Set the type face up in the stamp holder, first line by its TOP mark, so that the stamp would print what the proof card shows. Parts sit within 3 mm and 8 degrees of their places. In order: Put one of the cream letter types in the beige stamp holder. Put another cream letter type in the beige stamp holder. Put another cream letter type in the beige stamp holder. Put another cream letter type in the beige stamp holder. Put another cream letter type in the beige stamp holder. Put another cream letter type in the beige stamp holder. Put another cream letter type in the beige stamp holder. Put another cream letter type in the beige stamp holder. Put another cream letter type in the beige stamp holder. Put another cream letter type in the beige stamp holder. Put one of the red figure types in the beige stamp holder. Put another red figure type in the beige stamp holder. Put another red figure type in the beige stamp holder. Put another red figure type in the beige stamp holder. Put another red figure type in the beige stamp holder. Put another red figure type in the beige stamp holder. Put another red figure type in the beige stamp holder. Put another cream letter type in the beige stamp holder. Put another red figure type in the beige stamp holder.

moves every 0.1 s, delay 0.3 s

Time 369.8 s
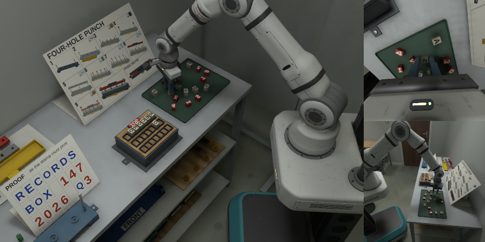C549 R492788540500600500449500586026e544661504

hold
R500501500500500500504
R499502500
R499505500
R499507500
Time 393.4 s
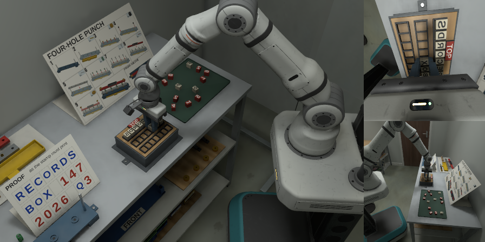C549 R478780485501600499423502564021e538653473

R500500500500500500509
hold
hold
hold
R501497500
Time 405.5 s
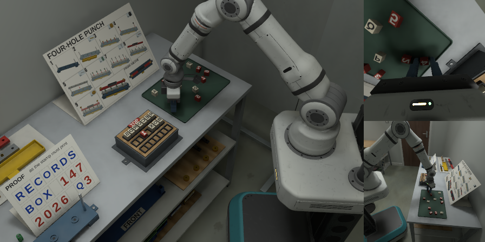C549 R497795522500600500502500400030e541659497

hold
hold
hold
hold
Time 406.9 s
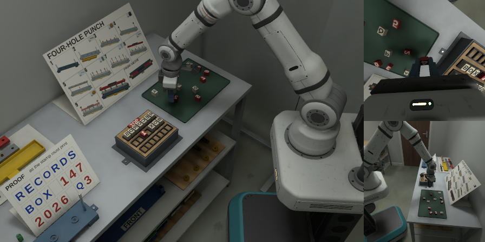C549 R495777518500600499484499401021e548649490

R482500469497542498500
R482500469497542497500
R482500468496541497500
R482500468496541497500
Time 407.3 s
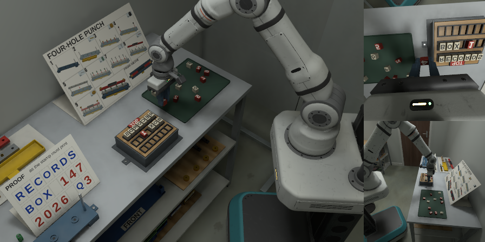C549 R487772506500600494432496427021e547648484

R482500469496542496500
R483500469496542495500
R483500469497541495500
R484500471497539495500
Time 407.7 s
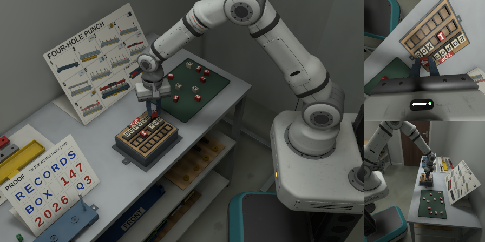C549 R479772492500599489402498481021e543650478

R486500476497533496500
R489501481497525497500
R494506488498516498500
R497512494499508498500
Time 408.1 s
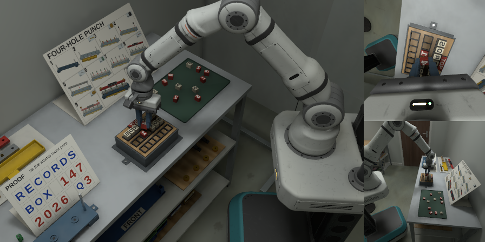C549 R472772479500599484409506541021e539652473

R499512499
R500508500
hold
R500501500
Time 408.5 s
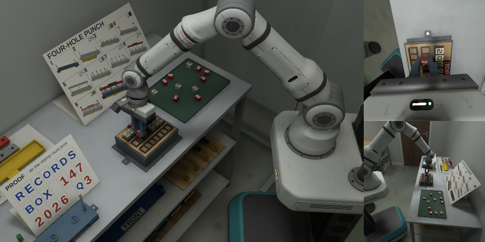C549 R469775473500598482424511563021e536655471

hold
hold
hold
R500501501
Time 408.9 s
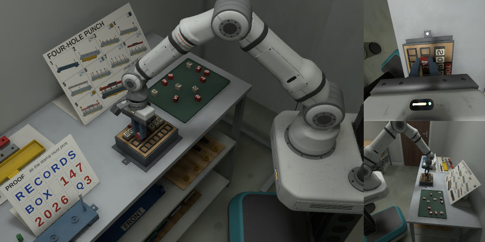C549 R468777473500598482424512564021e535656472

R500503501501500501500
R499504501
R500503501
R500502503501500500500
R500502502505500500500
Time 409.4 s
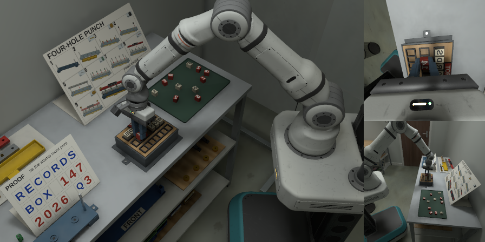C549 R468778473499598482424511564021e534656472

R499503500510500500500
R499504500512499500500
R499504499510500500500
R499502499506500500500
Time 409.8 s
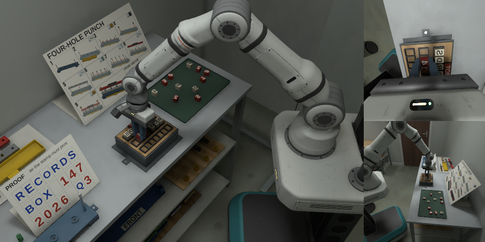C549 R468779473499599487424507564021e534657471

hold
hold
R500499500500500500510
R500499500500500500509
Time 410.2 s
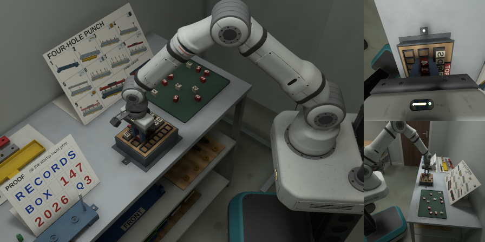C549 R468781473500600500423500564021e533657466

hold
hold
hold
R500496500
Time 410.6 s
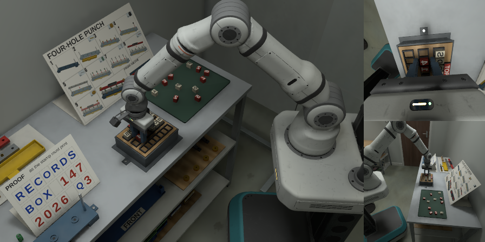C549 R468780473500600500423500564031e533657466

R500491501
R502487503
R504486506
R511490516500501500500
R519496528500502500500
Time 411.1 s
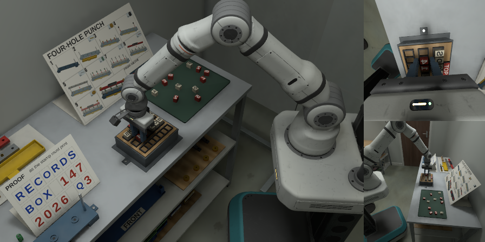C549 R468779473500600500423500564030e534656466

R527499541500503500500
R533499551500504500500
R537500556500504500500
R538500558501504500500
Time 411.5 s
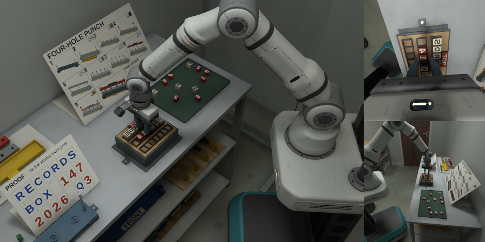C549 R473775480500600499424500565030e539652470

R539502558501504499500
R539504558500504499500
R539508559500504499500
R539512559501504500500
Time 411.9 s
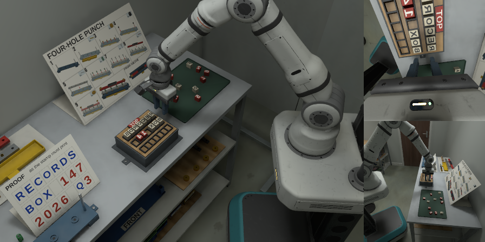C549 R488775504499600500428500570030e547648482

R539515558501504500500
R538516558501504499500
R536517556501504499500
R535517552500503500500
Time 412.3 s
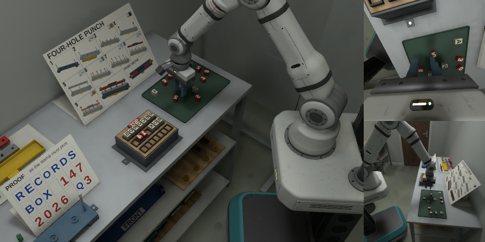C549 R505778529499600499433500574030e554648496

R528515542500502500500
R520512530501502499500
R511508517
R504504507
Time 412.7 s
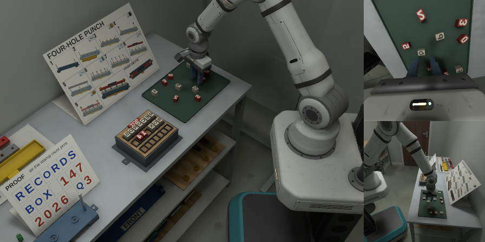C549 R521785553500600499437500578030e559653512

hold
hold
hold
hold
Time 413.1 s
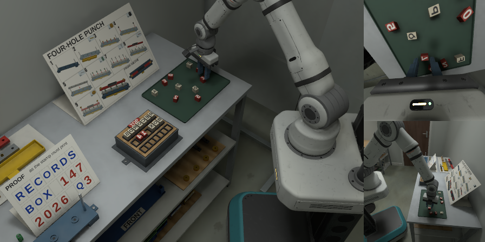C549 R527789562500600500438500579030e561657518

R500503500
R499506500
R499510500
R500511499
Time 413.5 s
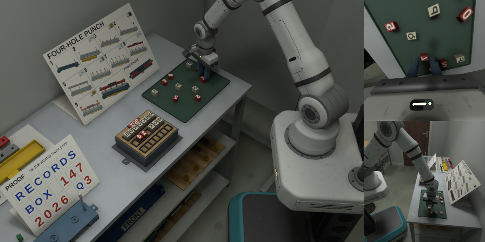C549 R527789562500600500438500579030e561657517

R500509499
R500506500
R500503500
hold
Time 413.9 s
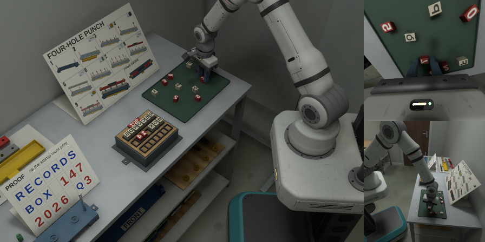C549 R527793561501600500438500579030e560659519

hold
R500500500500500501470
hold
hold
hold
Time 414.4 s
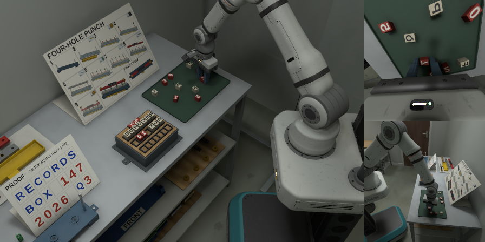C549 R527795561500600500438500579030e559660520

hold
hold
R500496500
R500490500
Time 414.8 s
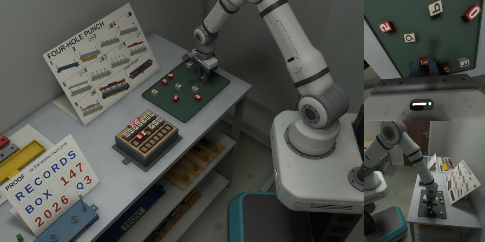C549 R527795561500600500438500579021e559660520

R500478499
R498467498500498500500
R494461491500491499500
R489461483501483499500
R482470473501472499500
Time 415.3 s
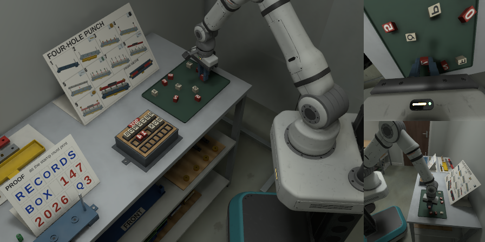C549 R527790561500600500438499579021e561657518

R477481466501464499500
R473492461502459499500
R472498458502457499500
R472499457502456498500
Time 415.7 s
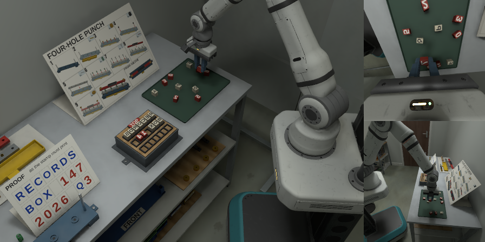C549 R522774554500600502420499560021e564648507

R471500458501456497500
R471500458501457497500
R472500458502457497500
R472499458502456497500
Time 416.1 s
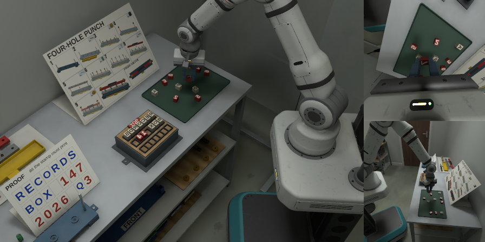C549 R510772536500600505400500500021e559645496

R472500458501456497500
R472500458501457496500
R472500458502457496500
R472500457502456495500
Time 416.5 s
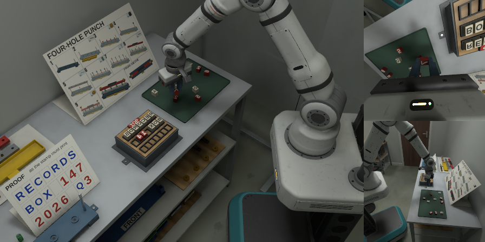C549 R498772518501600509421506439021e552645486

R472500458502456495500
R472500458502457494500
R472500458502457494500
R472500458501457494500
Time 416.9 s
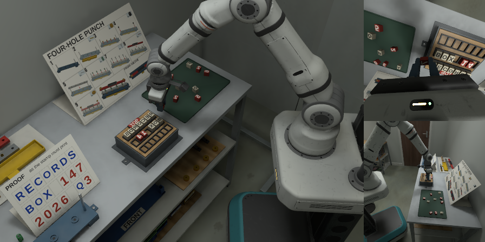C549 R485772500501599512477512403021e546647476

R474500461501459494500
R478500467502466495500
R483502474501474496500
R490506484500484497500
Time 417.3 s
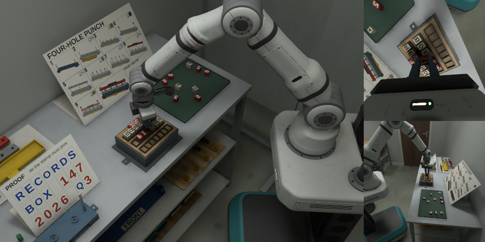C549 R473772481501599515542513410021e539651465

R495511493500492499500
R498511498500497500500
R500508499
R500504500
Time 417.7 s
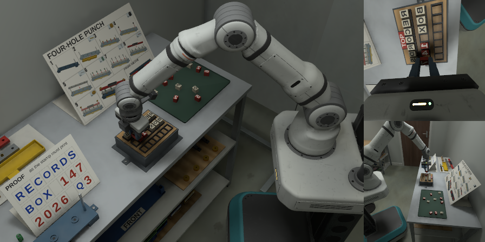C549 R465773470501599517575511434021e534655459

hold
hold
hold
hold
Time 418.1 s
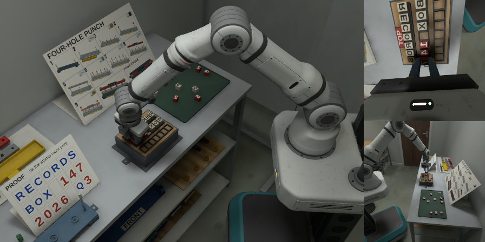C549 R465777469501599517576511436021e533657459

R501501500
R502503501
R502504500
R501503498
R501502497498500500500
R501502499494500500500
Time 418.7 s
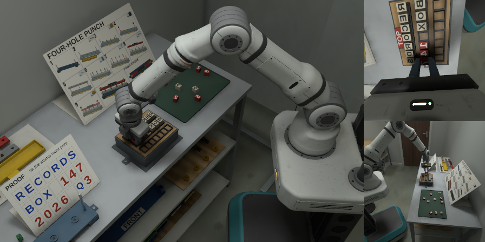C549 R465778470501599517576511436021e532657459

R500503501490500500500
R500504502489500500500
R500503502490500501500
R500502502494500501500
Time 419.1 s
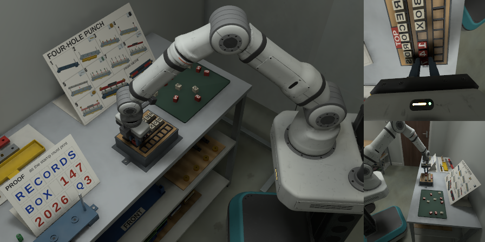C549 R465779469501599511576507436021e532658460

hold
R501500500
hold
R500499500500500500510
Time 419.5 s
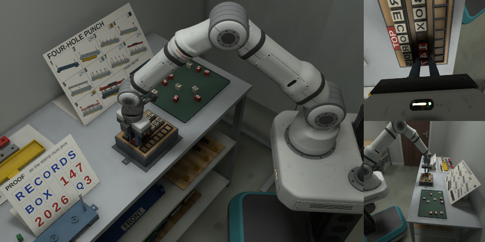C549 R465780470499600499576500435021e532658464

R500500500500500499509
hold
hold
R501498500
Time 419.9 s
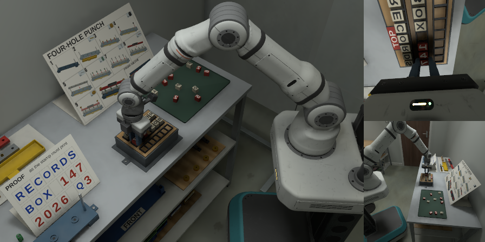C549 R465780469500600499576500435023e532658464

R501495500
R500490501
R501487503500502500500
R504486507500504500500
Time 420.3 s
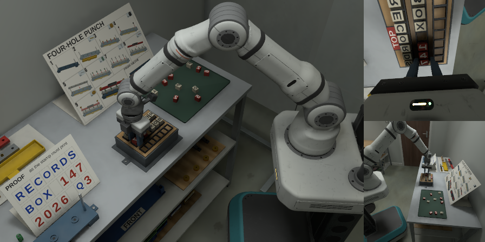C549 R465780469500600500576499435030e532658464

R510490517500510500500
R516496530500517500500
R522499543500524500500
R527500552500529500500
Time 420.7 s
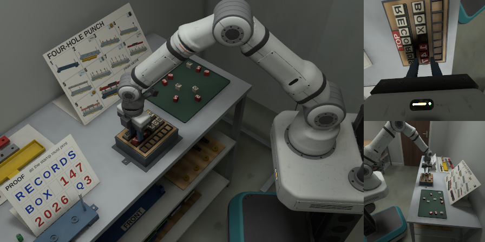C549 R467775472500600500573500432030e535655465

R530500557500532500500
R531501559500533500500
R531503559501533500500
R531507559501533500500
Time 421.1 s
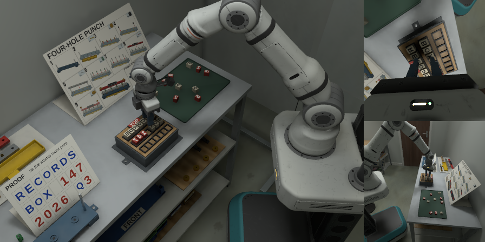C549 R477774491500600499542499409030e540651474

R530516557501532500500
R528523552500530499500
R522525541500523499500
R515523529501516500500
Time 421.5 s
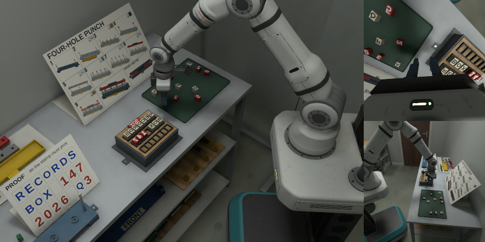C549 R490777517499600500493499400030e546650487

R508516516501509500500
R503508506501504500500
R501503501
hold
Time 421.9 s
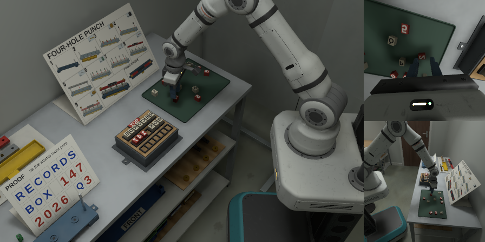C549 R499787533500600500462500408030e546656500

hold
hold
R500503500
R500507500
R499511500500499500500
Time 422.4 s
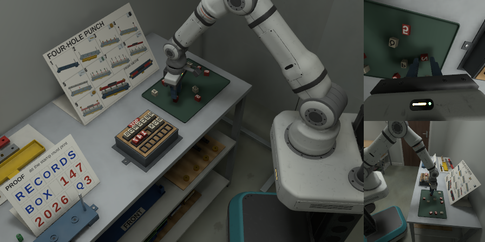C549 R499789534500600500460500408030e546657501

R499512500
R500510500
R500506500
R500503500
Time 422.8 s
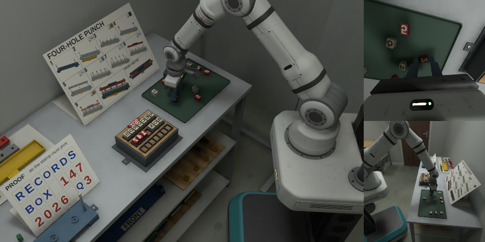C549 R499792534500600500461500408030e545659502

hold
hold
R501500500500500500470
hold
